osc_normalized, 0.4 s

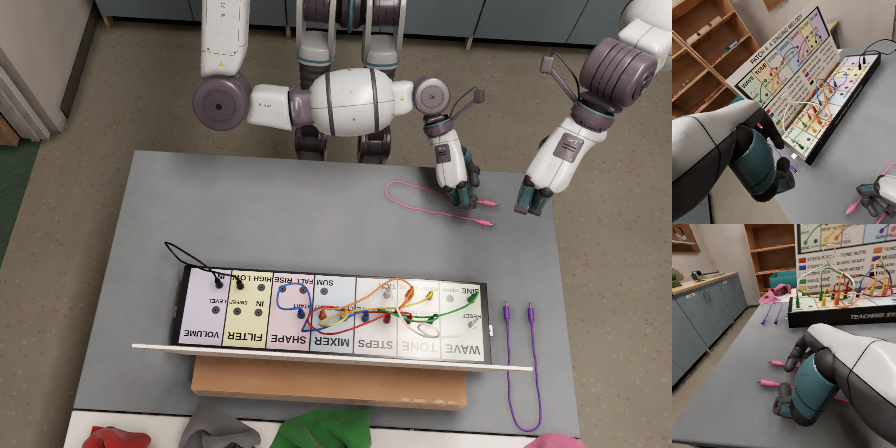R 412 305 33, 12 60 -79, 98 -18 2, 10, tips 24 36 133, 26 80 135, 9 54 93. L 557 330 294, 1 0 -100, -90 44 -1, 7, tips 24 -39 133, 26 -78 135, 9 -54 93. Base. Camera 1063 -10 1194, -43 0 -90, -5 100 3

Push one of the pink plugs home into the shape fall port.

[0.039, 0.201, -0.148, 0.003, -0.005, 0.107, 0.80, 0.000, 0.000, 0.000, 0.000, 0.000, 0.000, 0.000, 0.000, 0.000, 0.000, 0.000, 0.000, 0.000, 0.000, 0.000, 0.88, 0.000, 0.000, 0.000, 0.000, 0.000, 0.000, 0.000, 0.000, 0.000, 0.000, 0.000, 0.000]
